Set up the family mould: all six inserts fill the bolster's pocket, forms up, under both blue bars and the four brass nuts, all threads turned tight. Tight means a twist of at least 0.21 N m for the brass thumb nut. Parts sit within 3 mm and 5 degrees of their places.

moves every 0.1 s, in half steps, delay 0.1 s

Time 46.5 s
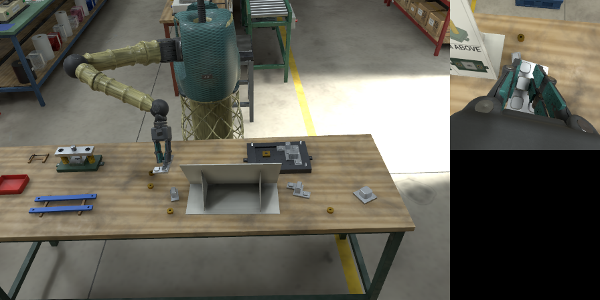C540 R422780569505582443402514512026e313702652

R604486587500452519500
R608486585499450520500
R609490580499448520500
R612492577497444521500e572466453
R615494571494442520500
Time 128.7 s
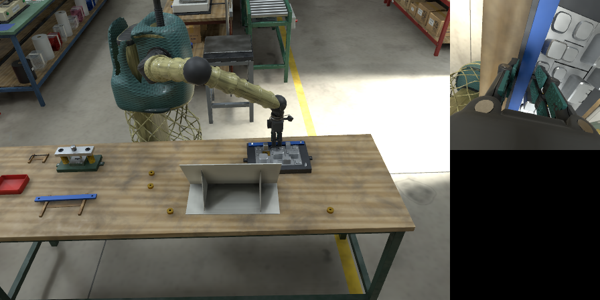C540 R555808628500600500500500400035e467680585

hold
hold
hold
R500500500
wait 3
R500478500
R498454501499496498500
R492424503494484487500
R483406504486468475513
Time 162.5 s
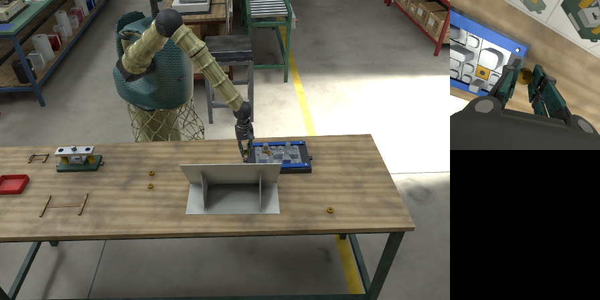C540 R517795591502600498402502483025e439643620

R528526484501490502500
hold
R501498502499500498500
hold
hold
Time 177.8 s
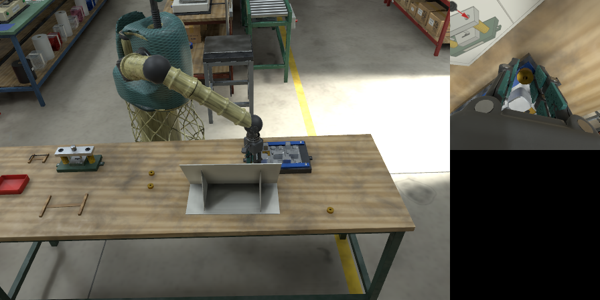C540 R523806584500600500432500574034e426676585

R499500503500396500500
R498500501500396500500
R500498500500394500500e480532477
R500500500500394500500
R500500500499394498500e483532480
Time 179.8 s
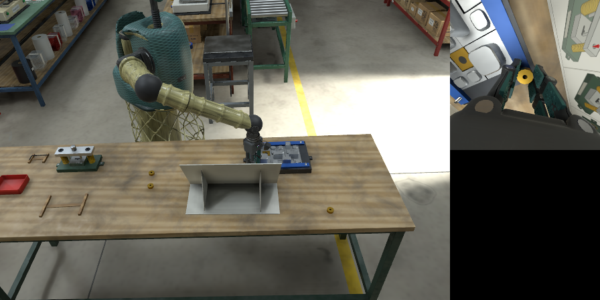C540 R523806585500600500428500430027e417692575

R499500498500612500500
R499500498500610500500e516470518
R499500498500612500500
R499500498500610500500e520466523
R500500500500610500500
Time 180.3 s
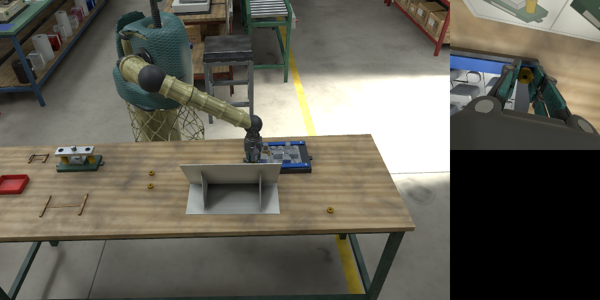C540 R523806585501600500406501534026e422682581

R500500500500610500500e526466529
R500500500501612502500
R500500500501610502500e528466532
R500500500501608502500
R500500500501608502500e531466537
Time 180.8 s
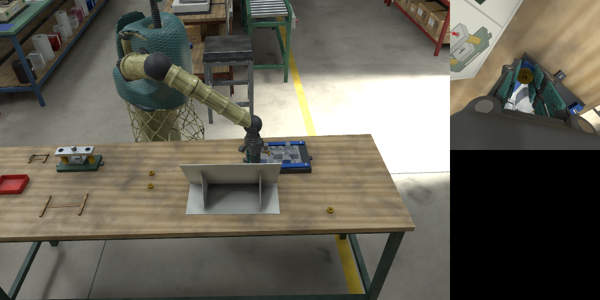C540 R523807585501600500470500596026e428674587

R500500500501608502500
R500500500500608500500e537466545
R502500499500608500500
R502500499501608502500
R500500500501610502500e541472552
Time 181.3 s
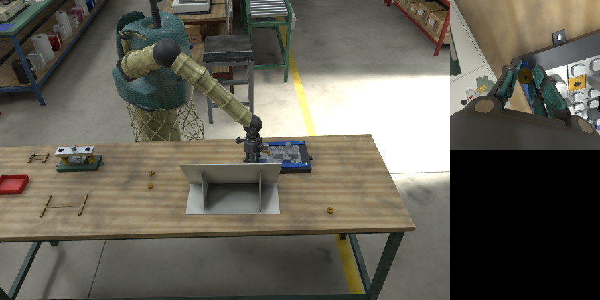C540 R523807584501600500565499576026e437665598

R500500500498610501500
R500500500498608501500e542476558
R501500502498608501500
R501500502500608500500
R500500500500608500500e542488558
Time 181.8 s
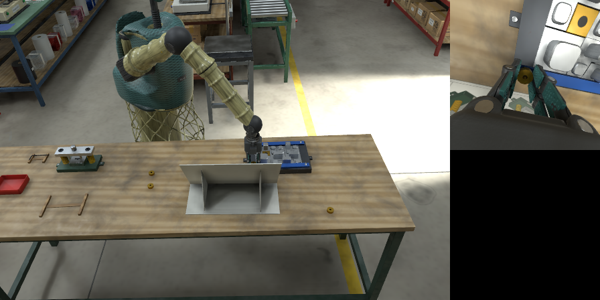C540 R523807584501600500599499484026e447659612

R500500500501608502500
R500500500501608502500
R501500502500608500500e542498561
R501500502498608501500
R501500502501608502500
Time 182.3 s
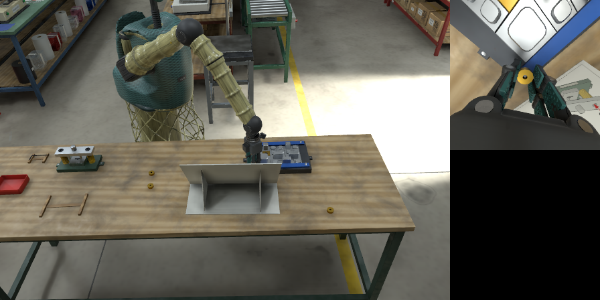C540 R523807584501600500529500404026e461657631

R501500502500608500500e541508559
R501500502500608500500
R500500500500604500510
R503500501498572501508
hold
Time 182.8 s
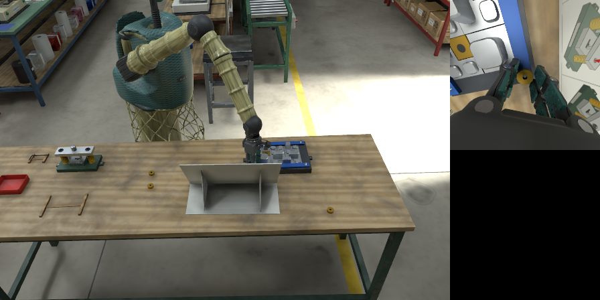C540 R523807584501600500445500417036e469659644

R498500501500468500500
R496500498500420500500e469486449
R498500497500396500500
R500498500498392501500
R501498502498390501500e459494441
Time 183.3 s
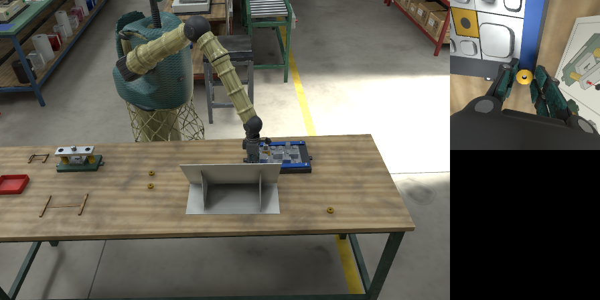C540 R523807584500600500494500400034e466658638

R501498502500390500500
R499500498500392500500
R499500498500394500500
R499500503500394500500e458506439
R499498503500392500500
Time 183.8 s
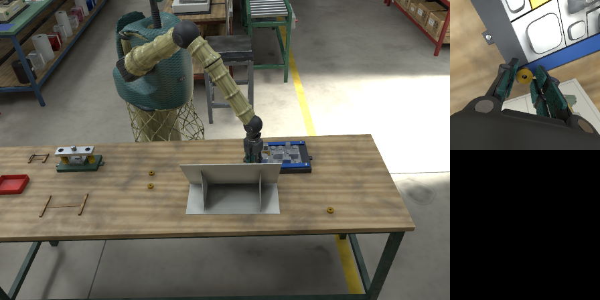C540 R523807584500600500587500451034e453657620

R500500500500392500500e458514439
R500500500500392500500
R500500500498392501500e458520442
R500500500498392501500
R500498500500392500500
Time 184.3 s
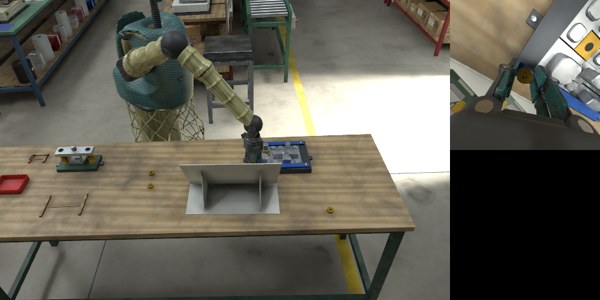C540 R523807584500600499592500540034e444661607

R500498500500394500500
R498500501500394500500e459532448
R501500502500392500500
R500500500500392500500
R500500500500392500500e466536458
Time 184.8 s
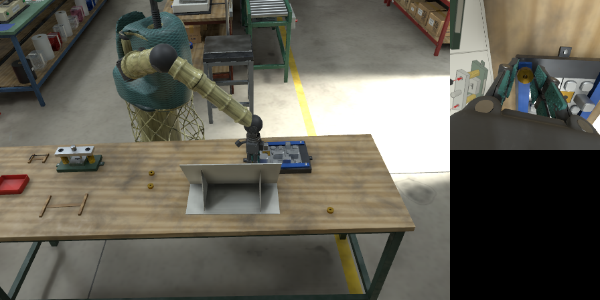C540 R523807584500600500514500599034e433669594

R500500500500392500500
R500500500500392500500e469538463
R501500502500392500500
R498500501500392500500e473536470
R500500500499392498500
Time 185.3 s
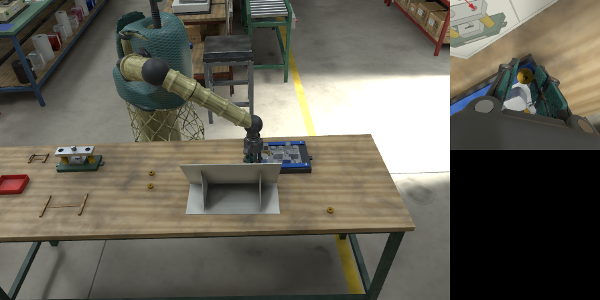C540 R523806584500600500417500556034e424680582

R500500500499392498500e478536474
R501500502498392501500
R499500503498392501500e483532480
R500500500500394500500
R497500499500396500500
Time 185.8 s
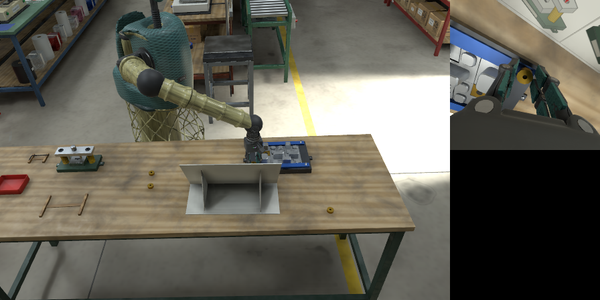C540 R523806584500600499405500470034e420687577

R500498500500396500500e486526485
R501500502500396500500
R501502502500396500500e489530486
R500500500500396500500
R500500500500418500466
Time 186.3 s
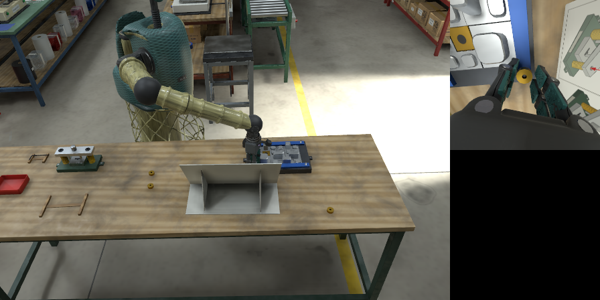C540 R523806584500600500471500404034e416694574

R500498500500460500500
R501498502500490500500
hold
hold
hold
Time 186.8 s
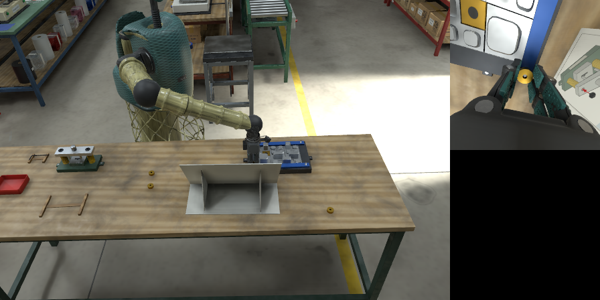C540 R523806585500600500500500400025e415696573

hold
R499500498499544498500e501494502
R499500498500588500500
R499500498500604500500e509476511
R499500498500606500500e509478511
R499500498500608500500
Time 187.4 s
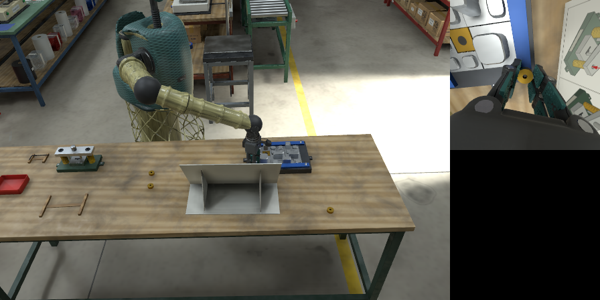C540 R523806585501600500452500412025e416693574

R499500498500606500500e514472515
R501500497500606500500
R501500497500608500500e514476515
R499500498500606500500
R499500498500606500500
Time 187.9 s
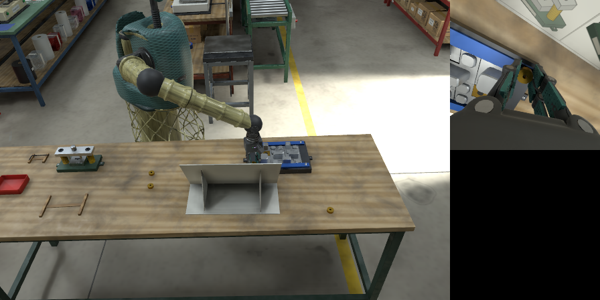C540 R523807585500600500400500491025e420686578

R499500498500606500500e520466523
R499500498500606500500
R499500498500608500500e522468526
R500500500500606500500
R500500500500606500500
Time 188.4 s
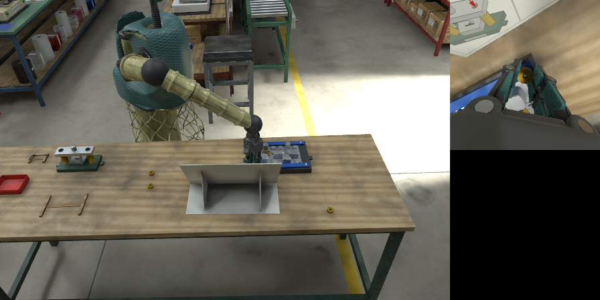C540 R523807585500600500436501577025e425678584

R500500500500606500500e529466534
R500500500500606500500
R500500500502604499500
R500500500503604501500
R500500500501604502500e534472542
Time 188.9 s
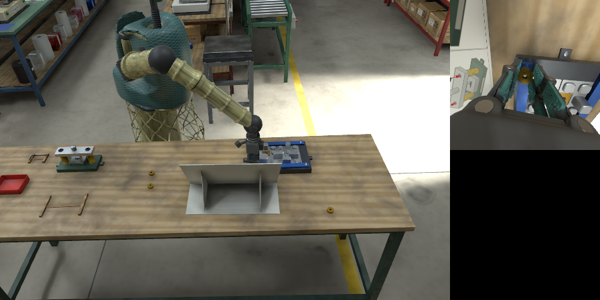C540 R523807585501600499529500596025e433669593

R500500500500604500500
R500500500500604500500
R500500500500604500500
R500500500500604500500e538480552
R500500500500604500500
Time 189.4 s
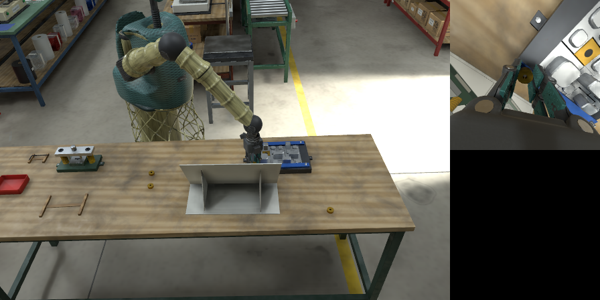C540 R523807584500600500595500530025e443661606

R500500500500600500500
R501500502500582500500
R501500502500564500500
R500500500500556500500e520496527
R500500500500554500500
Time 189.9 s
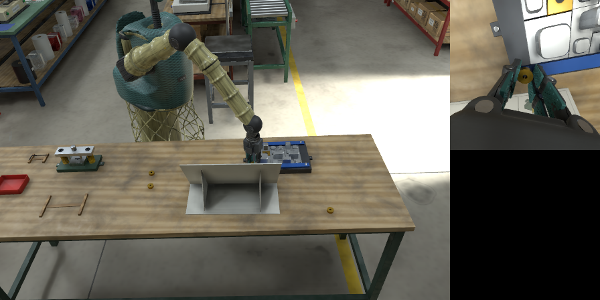C540 R523807584500600500584499446025e453657620

R500500500500554500500
R503500501500554500500
R503500501500554500500
R503500501500554500500
R501500502500554500500e518500524
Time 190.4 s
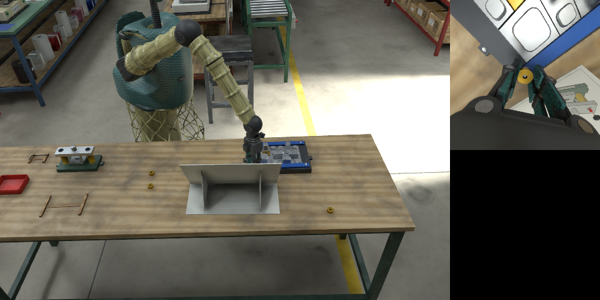C540 R523807584500600499551499414025e458657627

R501500502500554500500
R500500500500554500500
R503500501500554500500
R503500501500554500500
R503500501502554499500
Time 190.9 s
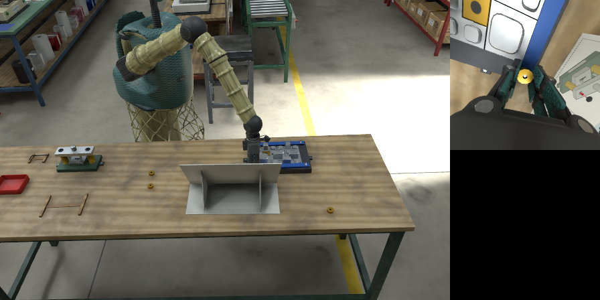C540 R523807584500600499502499400025e463657635

R503500501502554499500
R502500499500550500500
R503500501500530500500
R503500501500512500500
hold
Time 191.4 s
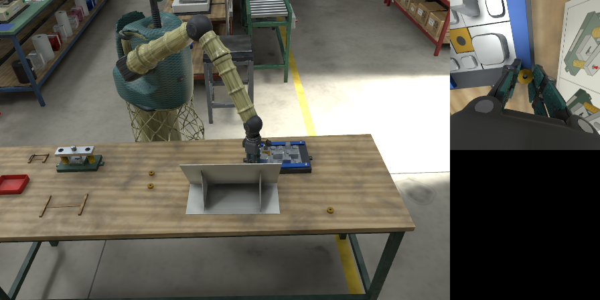C540 R523807584500600499459499409025e468658642

hold
R503500501500498500510
R503500501500492500509
R500500500500454500500e478494466
R498500501500412500500
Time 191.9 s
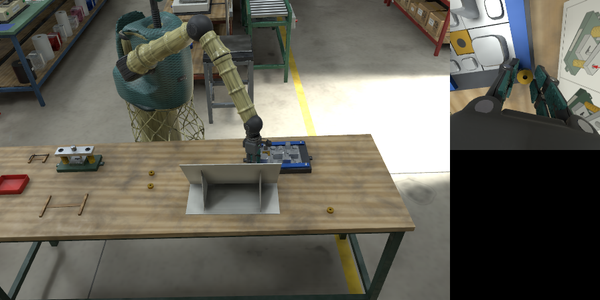C540 R524807585500600499463499407034e466658640

R498498497500394500500
R499498498500390500500
R501498502500390500500e456498436
R501500502500390500500
R499500498500390500500
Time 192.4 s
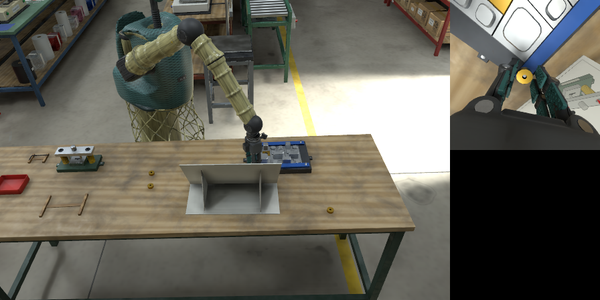C540 R523807584500600500549500413034e458657627

R498500501500392500500e458508439
R501498502500392500500
R500498500500400500466
R499500498500436500500e473510465
R500500500
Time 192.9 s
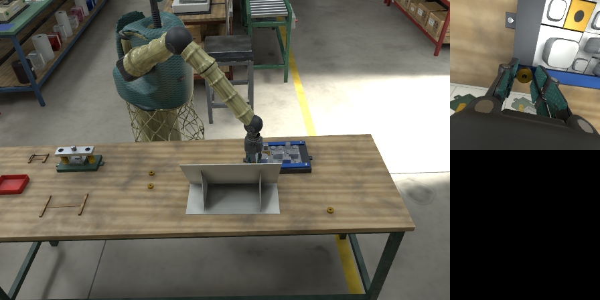C540 R523806584500600500600500502027e446660610

R501500502500496500500
hold
hold
R500500500500526500500
R500500500500548500500
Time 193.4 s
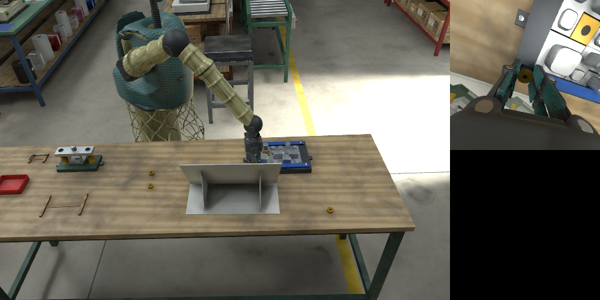C540 R523806584500600500600500505026e446659611

R501500502500556500500e519492526
R501500502500556500500
R500500500500556500500
R500500500500556500500
R500500500500556500500
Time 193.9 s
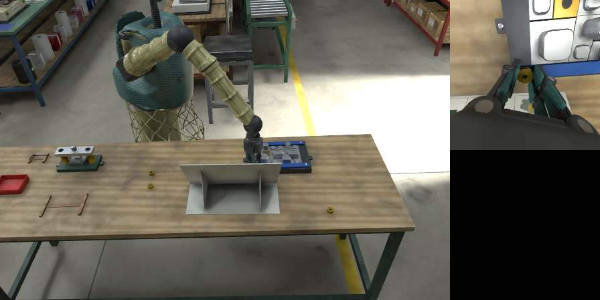C540 R523806584500600500591500459026e450658617

R500500500498558501500e522496531
R501500502498558501500
R501500502500554500500
R503500501500540500500
R500500500500526500500
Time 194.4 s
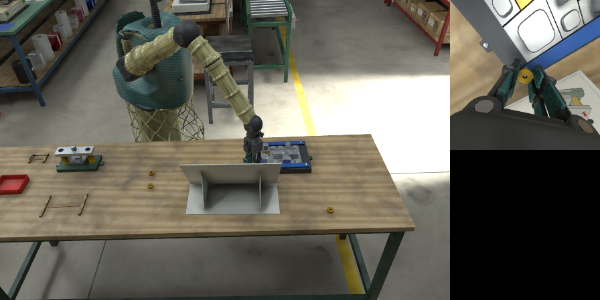C540 R523807584500600500559500419025e456657624

R500500500500522500500
R500500500500494500500
hold
hold
hold
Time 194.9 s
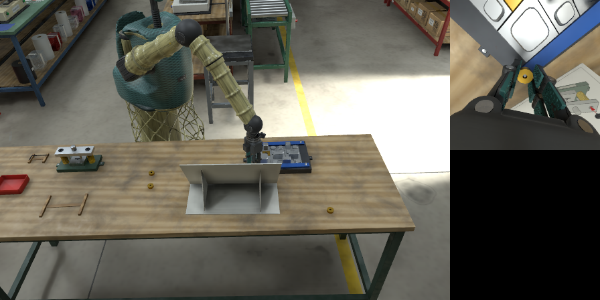C540 R523807584500600500553500415025e457657626

hold
R500500500500506500500
R500500500500514500500
R501500502500514500500
hold
hold
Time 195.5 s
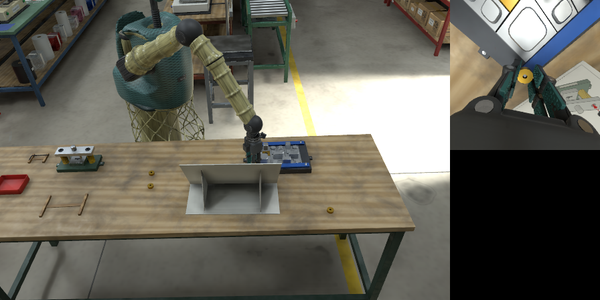C540 R523807584500600500548500412025e458657627

R500500500500502500510
R500500500500502500509
hold
hold
hold
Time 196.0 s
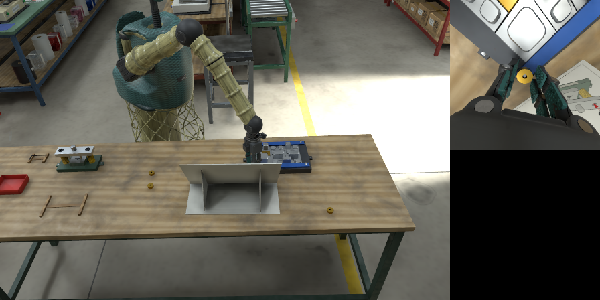C540 R523807584500600500547500412034e458657627

hold
R501474502
R498444501499500498500
R483412496495494492500e452432514
R464398492489490486516e426408515
R436400482479486475500e406394520
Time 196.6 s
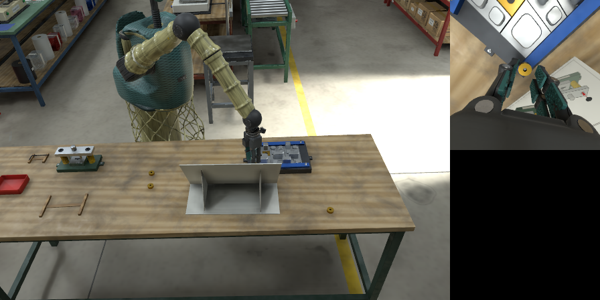C540 R521793584504600497549495413034e449643630

R412418478469484467500e393394526
R395436475463482465500e398408530
R390450474458480468500
R385462470460482478500
R381472470465482490500
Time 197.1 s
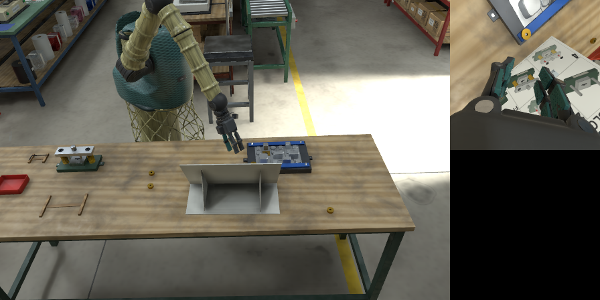C540 R495774577534589469555454430050e425621639

R379482468472482504500e467470526
R378490470478482514500e476478522
R378496470483482521500
R376500471485482524500
R375508469486484526500
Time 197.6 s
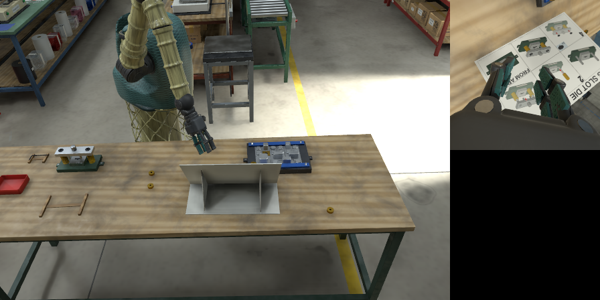C540 R465770570536583457568445451050e416615642

R375514469486484526500
R378522470490482528500
R379528471498482530500e487508468
R389532472511484531500e449506447
R401534476520486530500e402506425
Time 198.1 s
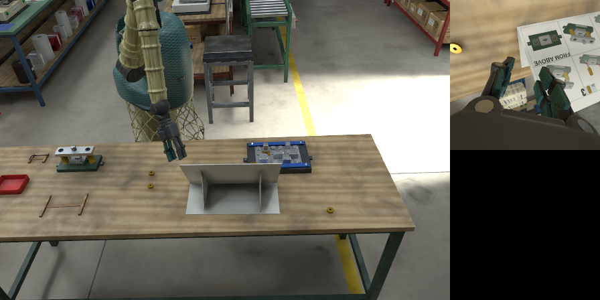C540 R432775563525586455586459469050e411615637

R411536477523488528500
R426538481525490524500e361522411
R438538485526490519500e376534418
R444538486527490516500e398540428
R440558489529488515500e408560417
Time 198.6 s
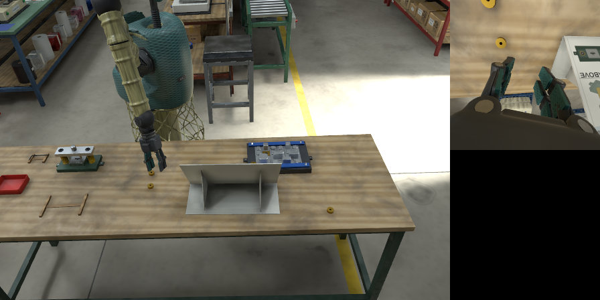C540 R410784558509597477596485475050e378620616

R437584488531488515500
R452586488525490510500
R474570493515492505500
R493538500
R502510506
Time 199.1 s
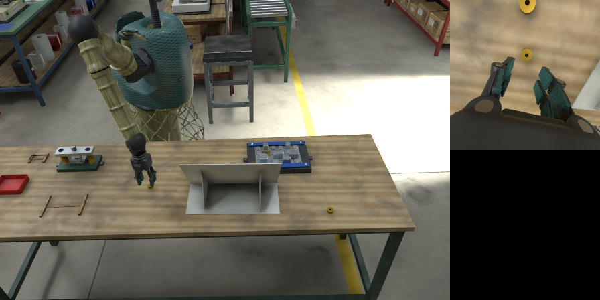C540 R396804555500600500599500483050e360638595

hold
hold
hold
hold
R495504496
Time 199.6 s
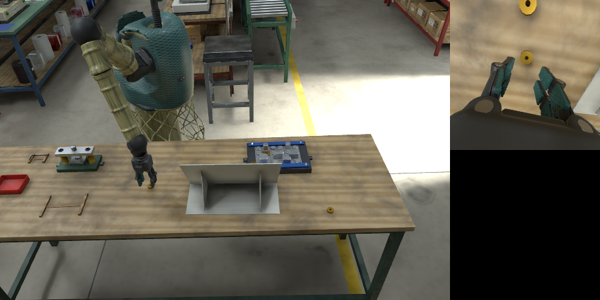C540 R397805556500600500599500483050e361639594

R499502498
hold
R501498502
hold
R499500498
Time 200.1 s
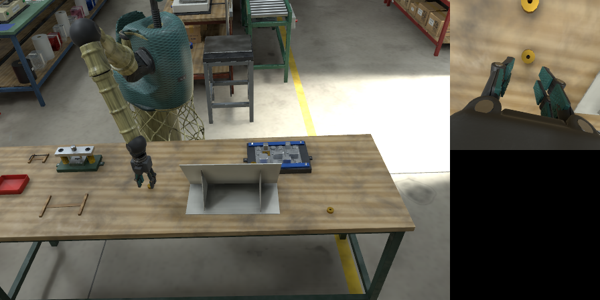C540 R396805555500600500599500483050e361639593

hold
R502500506500484500500
R502504511500462500500e478508495
R501506513500440500500e464512492
R501506513500424500500e456516491
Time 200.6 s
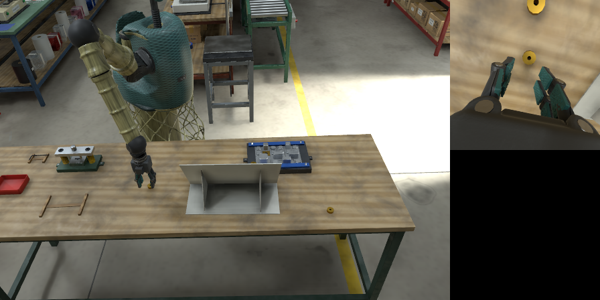C540 R396806556500600500600500497050e359640593

R501508513500414500500e449522488
R503508512497412499500e445526488
R502508511497412499500
R502508511500414500500
R502508511500414500500e444536486
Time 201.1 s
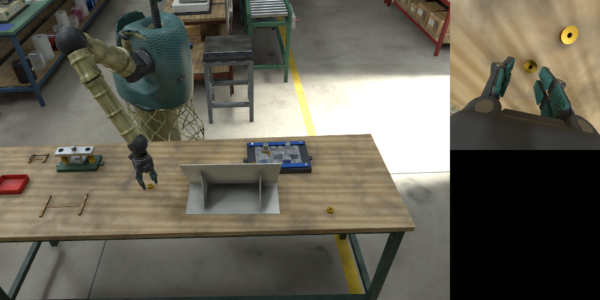C540 R396808559500600500568500574050e342648589

R501510509500414500500e445538488
R501512509500412500500e451538487
R503512508500412500500e456536488
R503514505500418500500e464536488
R500518504498430501500e474534489
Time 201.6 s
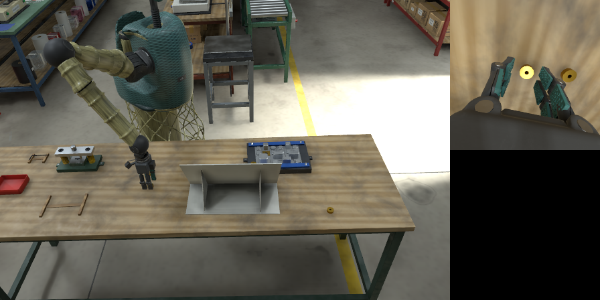C540 R397811561500600500493500600050e330658586

R499522503497452499500e488526489
R501526502499478498460
R501520502500496500460
R501508502500500500460
R501500502500502500464
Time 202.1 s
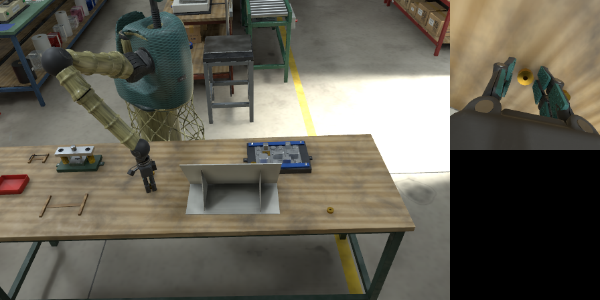C540 R397817561500600500464500593026e329662583

hold
R501498502500500500500
hold
hold
hold
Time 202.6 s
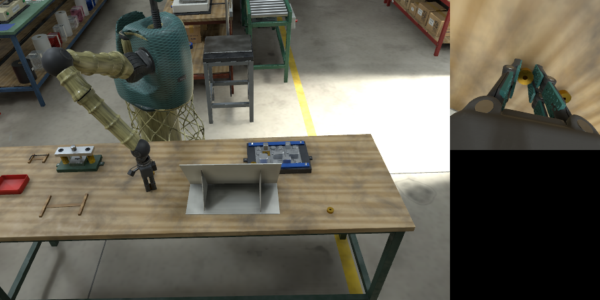C540 R397817561500600500464500593025e329662583

hold
hold
R502496503
R503494505
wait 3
R501476502
